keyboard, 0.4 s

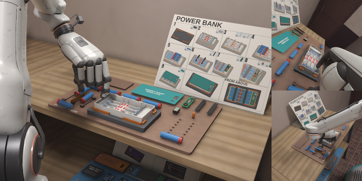R -125 450 946, 6 100 -3, 82 -6 -57, 49, tips 21 18 176, 21 115 178, 9 61 105, -14 57 94, -30 56 84. Camera 527, 2 43 90, 100 -4 0

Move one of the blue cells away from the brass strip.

> a34 w1 i1 j1
